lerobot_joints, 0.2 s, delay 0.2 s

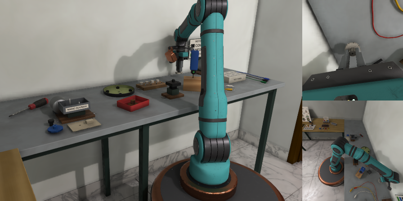R joints 28 12 100 0 68 -118, 679 -323 58, 0 0 -100, -100 0 0, 19. Camera -589 780 435, 77 -54 -34, -56 -83 2
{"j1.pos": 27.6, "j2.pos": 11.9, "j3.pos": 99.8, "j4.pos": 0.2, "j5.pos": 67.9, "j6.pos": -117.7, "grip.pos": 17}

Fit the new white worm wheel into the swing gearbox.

{"j1.pos": 21.4, "j2.pos": 4.3, "j3.pos": 103.2, "j4.pos": 0.2, "j5.pos": 72.2, "j6.pos": -111.4, "grip.pos": 0}
